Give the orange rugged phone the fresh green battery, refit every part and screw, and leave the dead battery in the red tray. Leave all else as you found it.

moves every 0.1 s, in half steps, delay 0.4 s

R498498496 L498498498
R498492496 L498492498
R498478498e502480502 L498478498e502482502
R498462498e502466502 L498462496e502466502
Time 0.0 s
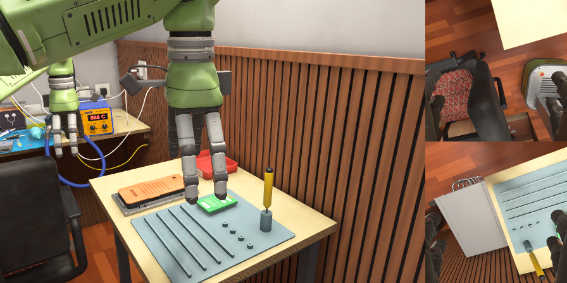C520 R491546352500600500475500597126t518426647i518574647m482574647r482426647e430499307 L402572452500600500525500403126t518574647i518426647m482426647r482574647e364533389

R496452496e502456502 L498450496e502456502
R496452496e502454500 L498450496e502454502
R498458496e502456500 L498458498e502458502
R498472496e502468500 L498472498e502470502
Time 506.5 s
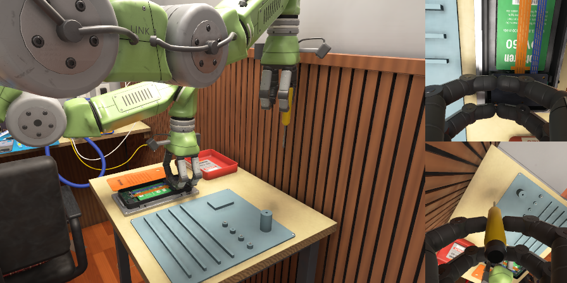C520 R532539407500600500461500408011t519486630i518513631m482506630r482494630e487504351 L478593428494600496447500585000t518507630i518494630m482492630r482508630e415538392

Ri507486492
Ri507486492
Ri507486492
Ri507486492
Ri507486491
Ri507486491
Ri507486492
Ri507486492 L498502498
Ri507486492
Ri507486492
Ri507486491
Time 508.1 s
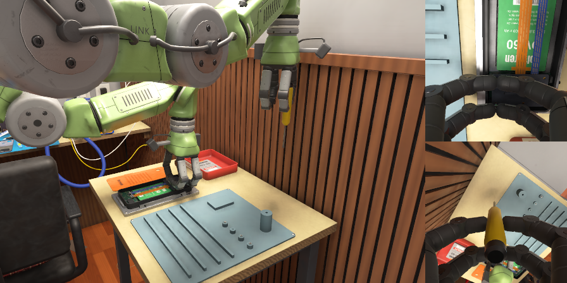C520 R532539407500600500461500408011t519486630i518513631m482506630r482494630e487504351 L478593428494600496447500585000t518507630i518494630m482492630r482508630e415538392

Ri507486491 L498500498
Ri507486491 L498500498
Ri507486492
Ri507486492
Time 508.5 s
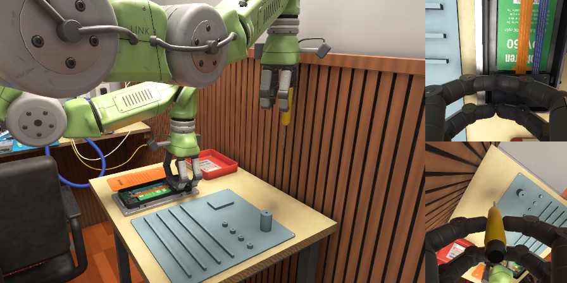C520 R532539407500600500461500408011t519486630i518513631m482506630r482494630e487504351 L479594428494600496447500585000t518507630i518494630m482492630r482508630e415538392

Ri507486492
Ri507486492
Ri507486491
Ri507486491
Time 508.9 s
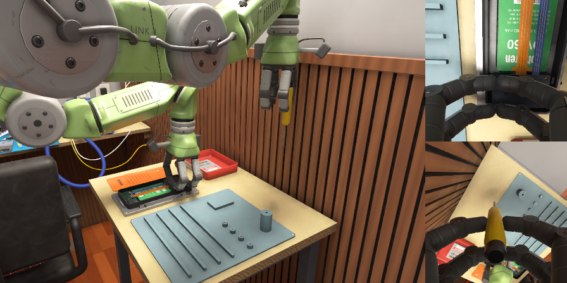C520 R532539407500600500461500408011t519486630i518513631m482506630r482494630e487504351 L478594428494600496447500585000t518507630i518494630m482492630r482508630e415538392

Ri507486492
Ri507486492
Ri507486492 L498500498
Ri507486492
Ri507486492
Ri507486491
Ri507486491
Ri507486492
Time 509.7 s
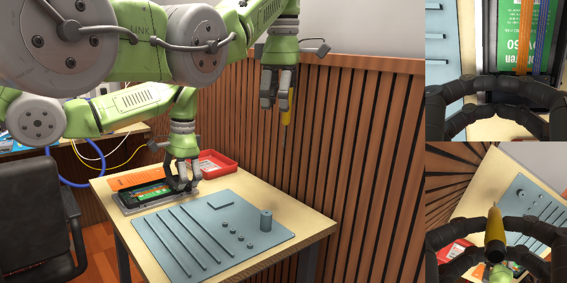C520 R532539407500600500461500408011t519486630i518513631m482506630r482494630e487504351 L478594428494600496447500585000t518507630i518494630m482492630r482508630e415538392

Ri507486492
Ri507486492
Ri507486492
Ri507486492
Ri507486491 L498500500
Ri507486491
Ri507486492 L498502498
Ri507486492
Ri507486492
Ri507486492
Ri507486491
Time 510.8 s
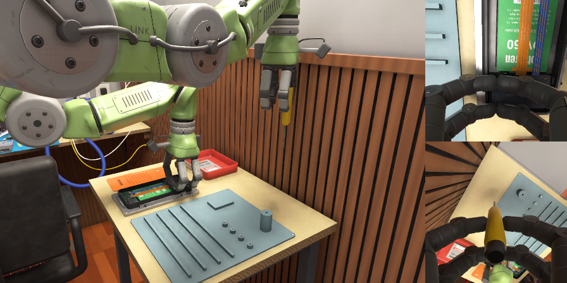C520 R532539407500600500461500408011t519486630i518513631m482506630r482494630e487504351 L478594428494600496447500585000t518507630i518494630m482492631r482508631e415538392

Ri507486491
Ri507486492
Ri507486492
Ri507486492
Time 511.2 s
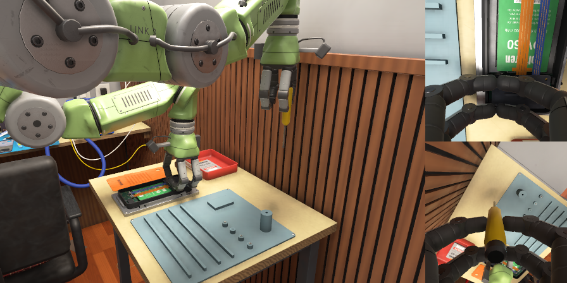C520 R532539407500600500461500408011t519486630i518513631m482506630r482494630e487504351 L478594428494600496447500585000t518507630i518494630m482492630r482508631e415538392

Ri507486492 Li500501500m500503499
Ri507486492 Lt500501500i500499500m500501499r500499499
Ri507486491 Lt500503501i500497501m500498500r500502500
Ri507486491 Lt500504500i500496500m500497500r500503500
Ri507486492 Lt500503500m500496501
Ri507486492 Li500498500
Ri507486492 L500492496m500495502
Ri507486492 L502480492
Ri507486491 L513474476m500497501
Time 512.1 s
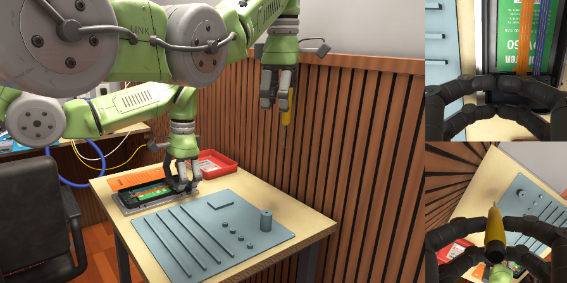C520 R532539407500600500461500408011t519486630i518513631m482506630r482494630e487504351 L478595428494600496447500585002t518509631i518491630m482492629r482509630e415538392

Ri507486491 L529484449m500501500
Ri507486492 L544496425
Ri507486492 L550498413
Ri507486492 L552498409
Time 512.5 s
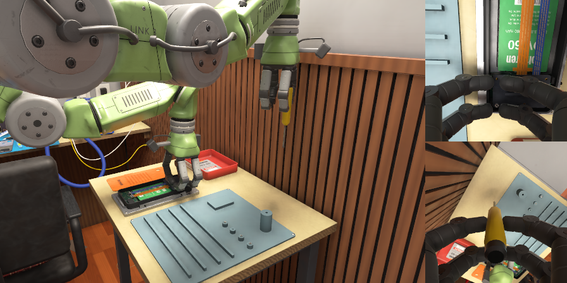C520 R532539407500600500461500408011t519486630i518513631m482506630r482494630e487504351 L479592427494600496447500585005t518511630i518489630m482488631r482511631e415538392

Ri507486492 L552498409
Ri507486492 L550500411
Ri507486491 L550498411
Ri507486491 L550500411
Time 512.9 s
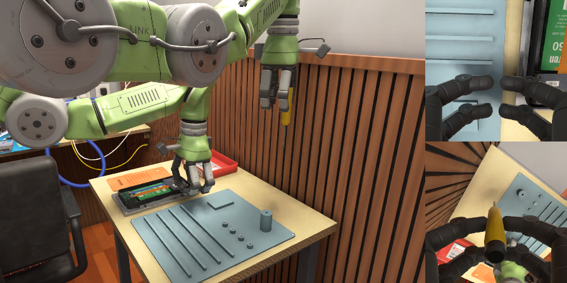C520 R532539407500600500461500408011t519486630i518513631m482506630r482494630e487504351 L487591414494600497447500585005t518511630i518489630m482489631r482511631e419537388

Ri507486492 L550498411
Ri507486492 L546498419
Ri507486492 L536498435
Ri507486492 L527498451
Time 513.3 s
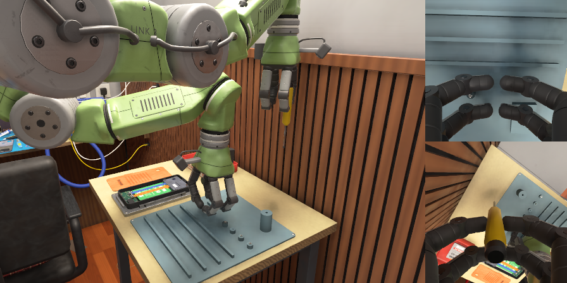C520 R532539407500600500461500408011t519486630i518513631m482506630r482494630e487504351 L499591395494600497447499585005t518511630i518489630m482489631r482511631e427534382

Ri507486491 L521498461
Ri507486491 L515502470
Ri507486492 L506510484
Ri507486492 L500510496
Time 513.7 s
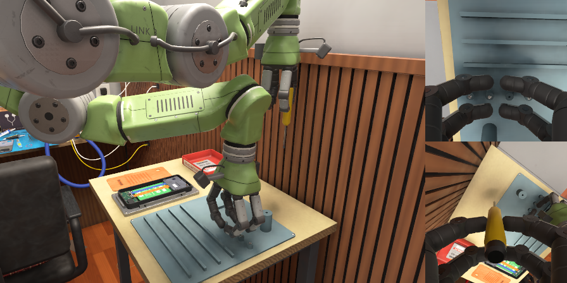C520 R533539407500600500461500408011t519486630i518513631m482506630r482494630e487504351 L509592378493600497447499585005t518511630i518489630m482489631r482511631e435530376

Ri507486492 L498506500
Ri507486492
Ri507486491
Ri507486491
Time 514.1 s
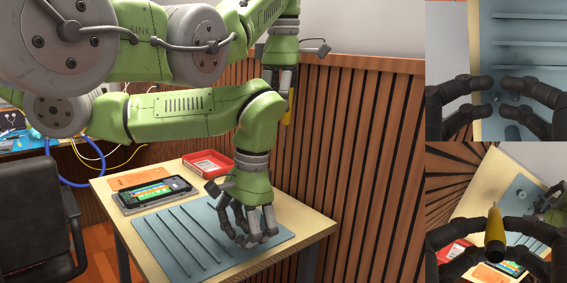C520 R532539407500600500461500408011t519486630i518513631m482506630r482494630e487504351 L512593371494600496447500585005t518511630i518489630m482489631r482511631e439527374

Ri507486492
Ri507486492
Ri507486492
Ri507486492
Ri507486492
Ri507486491
Ri507486491 L496498500
Ri507486492 L496498502
Ri507486492
Ri507486492
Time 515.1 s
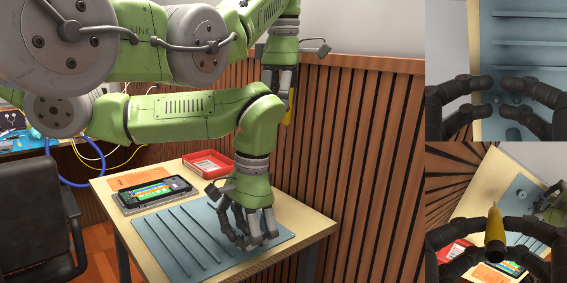C520 R532539407500600500461500408011t519486630i518513631m482506630r482494630e487504351 L513594371494600496447500585005t518511630i518489630m482489631r482511631e439527374

Ri507486492
Ri507486491
Ri507486491 L498506498
Ri507486492 L498514498
Ri507486492 L496514500
Ri507486492 L498510500
Ri507486492
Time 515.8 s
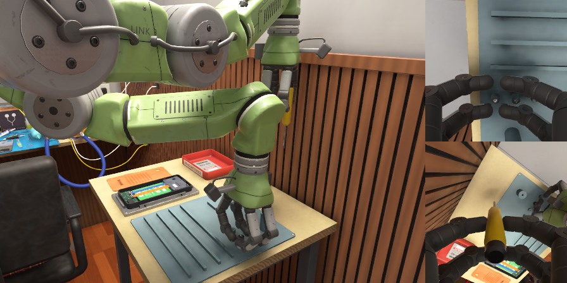C520 R532539407500600500461500408011t519486630i518513631m482506630r482494630e487504351 L512594372494600496447500585005t518511630i518489630m482489631r482511631e439527374

Ri507486491 L498500500
Ri507486491
Ri507486492
Ri507486492 Lt500498500i500502500m500502500r500498500
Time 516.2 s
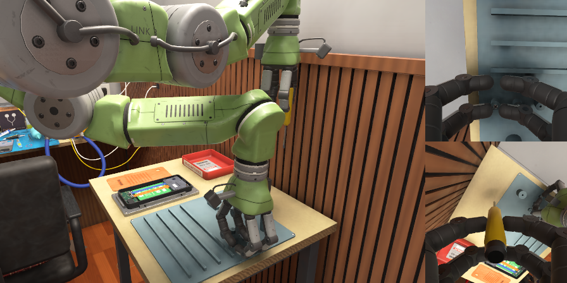C520 R533539407500600500461500408011t519486630i518513631m482506630r482494630e487504351 L513597371494600496447500585005t518511630i518489630m482489631r482511631e439527374

Ri507486492 Lt500495500i500504500m500505500r500495500
Ri507486492 Li500505500
Ri507486492 Lt500496500i500505500m500499500r500501500
Ri507486491 Lt500501500i500501500m500501499r500499499
Ri507486491 Lt500500499i500502498m500503498r500497498
Ri507486492 Lt500499499i500503498m500505499r500495499
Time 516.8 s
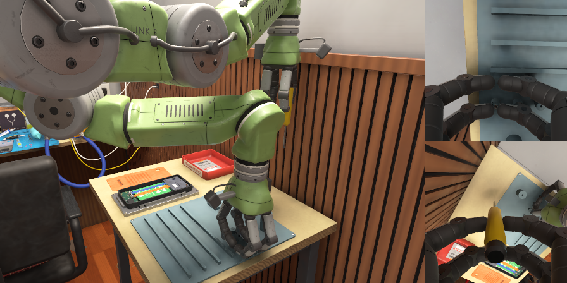C520 R532539407500600500461500408011t519486630i518513631m482506630r482494630e487504351 L513597372494600496447500585000t518508630i518492630m482492631r482508631e439527374

Ri507486492 Lt500496498i500505497m500507497r500493497
Ri507486492
Ri507486492 L496498500t500499499i500502499m500504498r500496498
Ri507486491 L496494500
Ri507486491 L498490500
Ri507486492 L498476502
Ri507486492 L494466506
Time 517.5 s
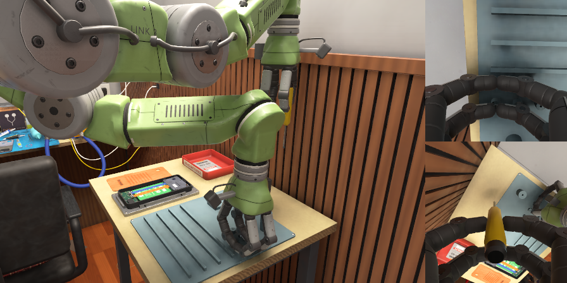C520 R532539407500600500461500408011t519486630i518513631m482506630r482494630e487504351 L512597372494600496447500585000t518506630i518494630m482492631r482508631e439527374

Ri507486492 L473470531
Ri507486492 L448484561
Ri507486491 L436492580
Ri507486491 L432496586
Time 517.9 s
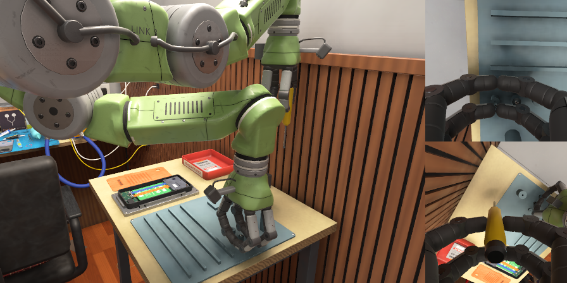C520 R533539407500600500461500408011t519486630i518513631m482506630r482494630e487504351 L512593372494600496447500585000t518507630i518494630m482492631r482508631e439527374

Ri507486492 L430498588
Ri507486492 L432500586
Ri507486492 L432498586
Ri507486492 L432498586
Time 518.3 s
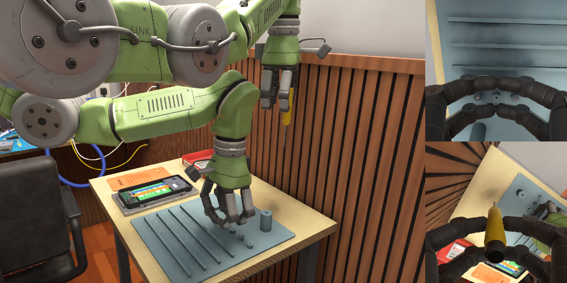C520 R532539407500600500461500408011t519486630i518513631m482506630r482494630e487504351 L502590385495600496447501585000t518507630i518494630m482492631r482508631e430533378

Ri507486492 L432498586
Ri507486491 L432500586
Ri507486491 L432500586
Ri507486492 L434498584
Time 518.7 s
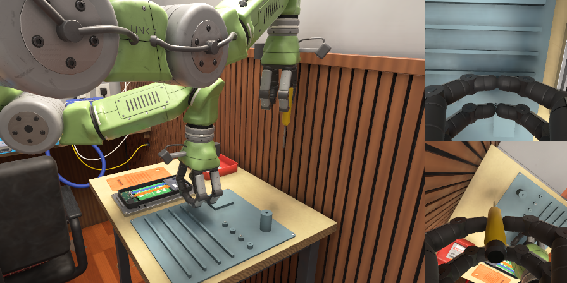C520 R532539407500600500461500408011t519486630i518513631m482506630r482494630e487504351 L488590403495600496447501585000t518507630i518494630m482492631r482508631e419537384

Ri507486492 L444498573
Ri507486492 L455500557
Ri507486492 L465500543
Ri507486491 L473502533
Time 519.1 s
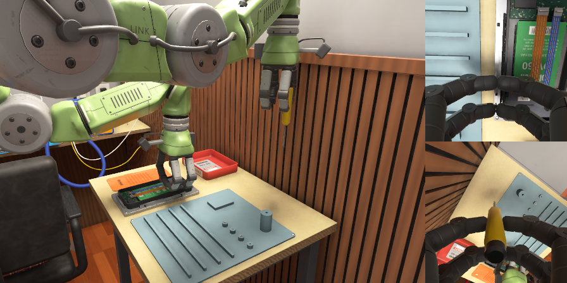C520 R532539407500600500461500408011t519486630i518513631m482506630r482494630e487504351 L474590422495600496447501585000t518507630i518494630m482492631r482508631e411539388

Ri507486491 L481508520
Ri507486492 L492514508
Ri507486492 L496510502
Ri507486492
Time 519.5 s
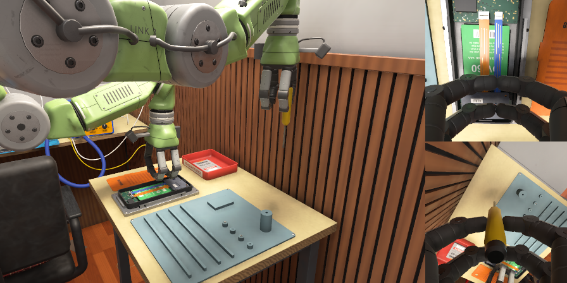C520 R532539407500600500461500408011t519486630i518513631m482506630r482494630e487504351 L465590434495600496447501585000t518507630i518494630m482492631r482508631e407539391

Ri507486492
Ri507486491
Ri507486491
Ri507486492
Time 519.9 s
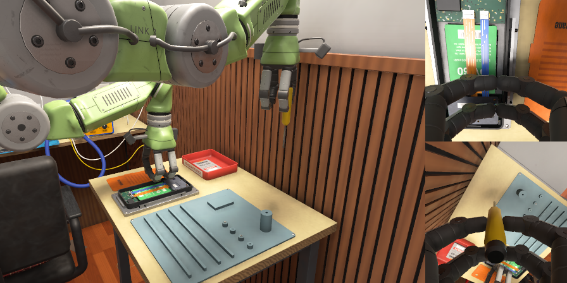C520 R532539407500600500461500408011t519486630i518513631m482506630r482494630e487504351 L463592436494600496447500585000t518507630i518494630m482492631r482508631e406540392

Ri507486492
Ri507486492
Ri507486492
Ri507486491
Ri507486491
Ri507486492
Ri507486492 L500500498
Ri507486492
Ri507486492 L500498496
Ri507486492
Ri507486491
Ri507486491
Ri507486492 L498500498
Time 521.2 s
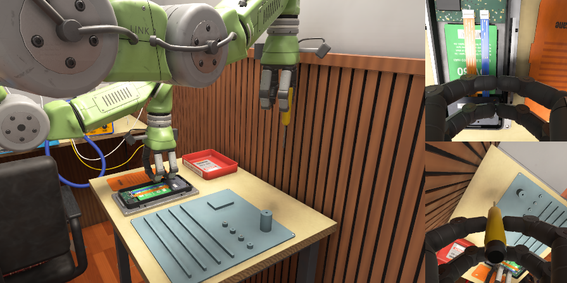C520 R532539407500600500461500408011t519486630i518513631m482506630r482494630e487504351 L463592436494600496447500585000t518507630i518494630m482492631r482508631e406540392

Ri507486492 L498504496
Ri507486492 L496504496
Ri507486492
Ri507486491 L498500498
Ri507486491
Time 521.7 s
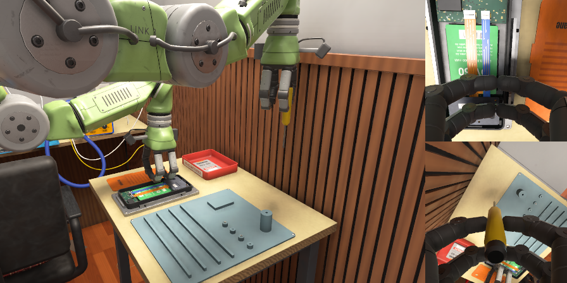C520 R532539407500600500461500408011t519486630i518513631m482506630r482494630e487504351 L463593436494600496447500585000t518507630i518494630m482492631r482508631e406540392

Ri507486492
Ri507486492 L500498500
Ri507486492 L500500500
Ri507486492
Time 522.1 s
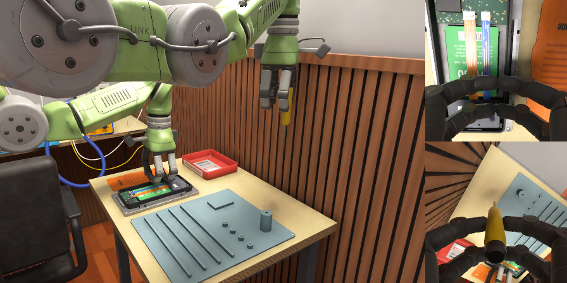C520 R532539407500600500461500408011t519486630i518513631m482506630r482494630e487504351 L463593435494600496447500585000t518507630i518494630m482492631r482508631e405540391

Ri507486491 L500500500
Ri507486491 L500500500
Ri507486492
Ri507486492
Ri507486492
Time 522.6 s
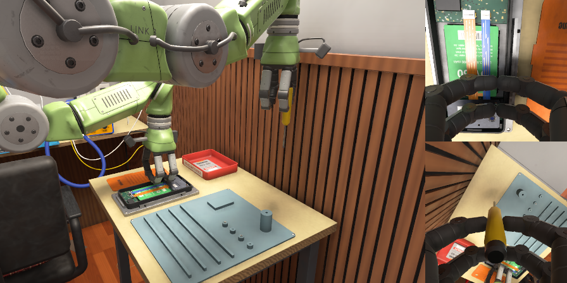C520 R532539407500600500461500408011t519486630i518513631m482506630r482494630e487504351 L463594435494600496447500585000t518507630i518494630m482492631r482508631e406540392

Ri507486492
Ri507486492
Ri507486491
Ri507486491
Ri507486492
Ri507486492
Ri507486492
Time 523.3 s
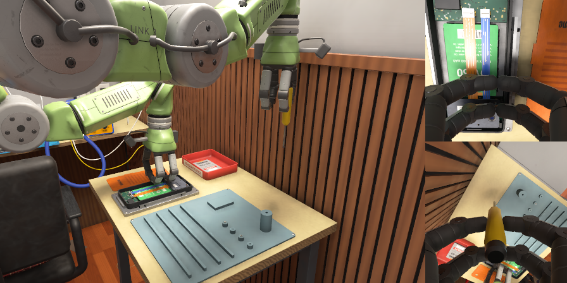C520 R532539407500600500461500408011t519486630i518513631m482506630r482494630e487504351 L464594436494600496447500585000t518507630i518494630m482492631r482508631e406540392

Ri507486492 L500502498
Ri507486491
Ri507486491
Ri507486492
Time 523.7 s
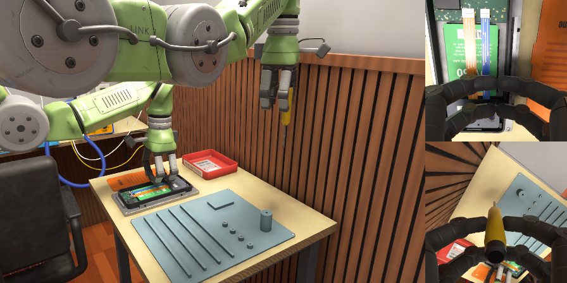C520 R532539407500600500461500408011t519486630i518513631m482506630r482494630e487504351 L464594436494600496447500585000t518507630i518494630m482492631r482508631e406540392

Ri507486492
Ri507486492
Ri507486492
Ri507486491
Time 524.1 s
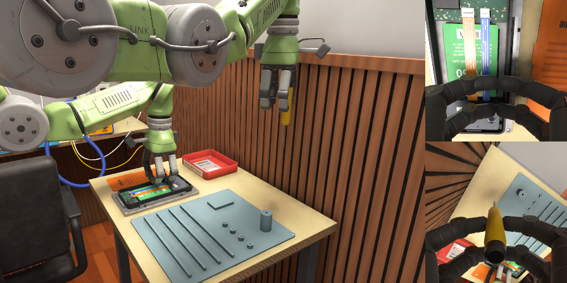C520 R532539407500600500461500408011t519486630i518513631m482506630r482494630e487504351 L464594436494600496447500585000t518507630i518494630m482493631r482508631e406540392

Ri507486491
Ri507486492
Ri507486492
Ri507486492 L498500500
Ri507486492
Ri507486492
Ri507486491
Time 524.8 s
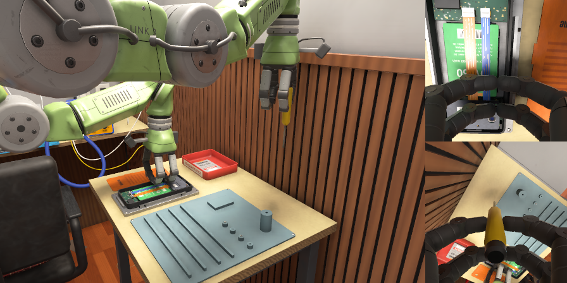C520 R532539407500600500461500408011t519486630i518513631m482506630r482494630e487504351 L464594436494600496447500585000t518507630i518494630m482493631r482508631e406540392

Ri507486491
Ri507486492
Ri507486492
Ri507486492
Ri507486492
Ri507486491
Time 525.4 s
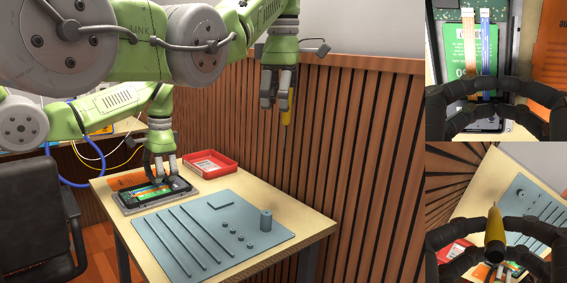C520 R532539407500600500461500408011t519486630i518513631m482506630r482494630e487504351 L464594436494600496447500585000t518507630i518494630m482492631r482508631e406540392

Ri507486491 L498500498i500501499
Ri507486492 Lt500501500i500499500m500501499r500499499
Ri507486492 Lt500503500i500496500m500498499r500502499
Ri507486492 Lt500504501i500495501m500497500r500503500
Ri507486492 Lm500497500
Ri507486491 Lr500504501
Ri507486491 L502492496
Ri507486492 L504480492r500504501
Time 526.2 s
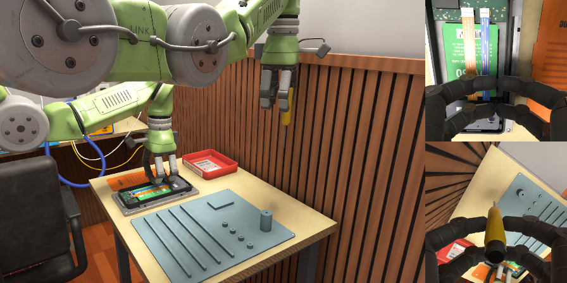C520 R532539407500600500461500408011t519486630i518513631m482506630r482494630e487504351 L464594436494600496447500585000t518508630i518493630m482492631r482508630e406540392

Ri507486492 L517476474r500502501
Ri507486492 L539484445r500499500
Ri507486492 L558496421r500499500
Ri507486492 L566500412
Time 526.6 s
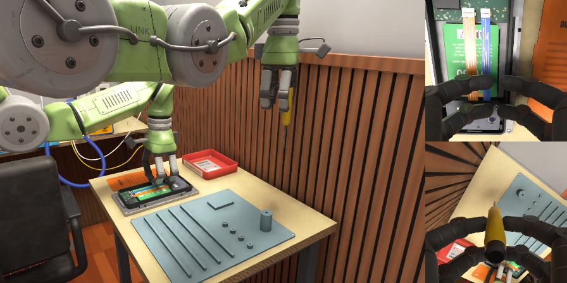C520 R532539407500600500461500408011t519486630i518513631m482506630r482494630e487504351 L464594435494600496447500585006t518511631i518489631m482489631r482510630e406540392

Ri507486491 L568498410
Ri507486491 L566498410
Ri507486492 L566500410
Ri507486492 L566500412
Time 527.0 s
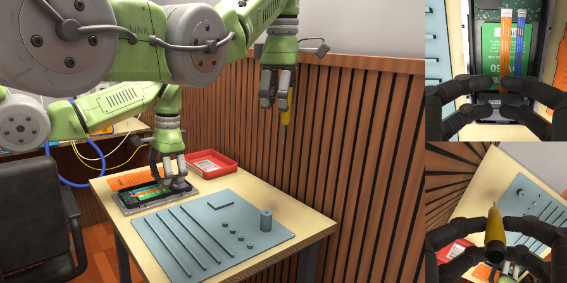C520 R532539407500600500461500408011t519486630i518513631m482506630r482494630e487504351 L471591426494600496447500585006t518511631i518489631m482489631r482511631e409540389

Ri507486492 L566498412
Ri507486492 L566498412
Ri507486491 L562498416
Ri507486491 L552498429
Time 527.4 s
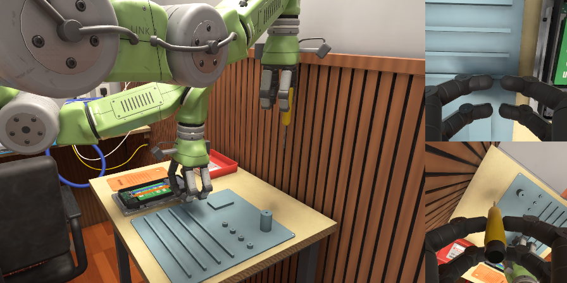C520 R532539407500600500461500408011t519486630i518513631m482506630r482494630e487504351 L486591407494600497447499585006t518511631i518489631m482489631r482511631e417538385

Ri507486492 L541498445
Ri507486492 L531500457
Ri507486492 L521502469
Ri507486492 L510508482
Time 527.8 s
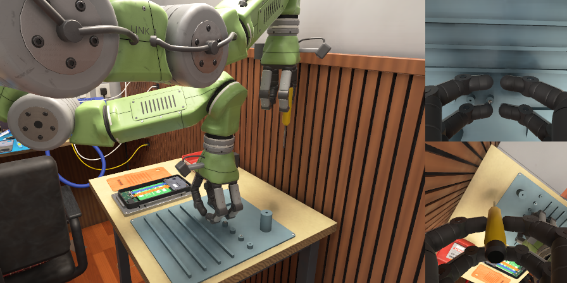C520 R532539407500600500461500408011t519486630i518513631m482506630r482494630e487504351 L500591388493600497447499585006t518511631i518489631m482489631r482511631e428534380

Ri507486491 L502510492
Ri507486491 L498506498
Ri507486492
Ri507486492
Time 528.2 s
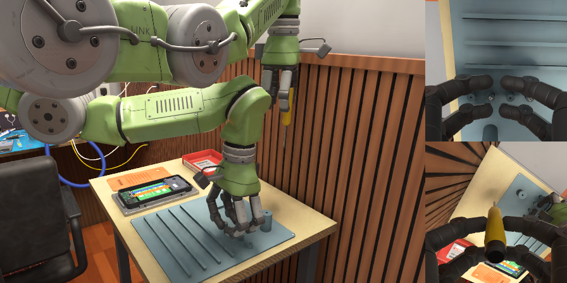C520 R533539407500600500461500408011t519486630i518513631m482506630r482494630e487504351 L508592378494600497447499585006t518511631i518489631m482489631r482511631e435530376

Ri507486492 L498498500
Ri507486492
Ri507486491
Ri507486491
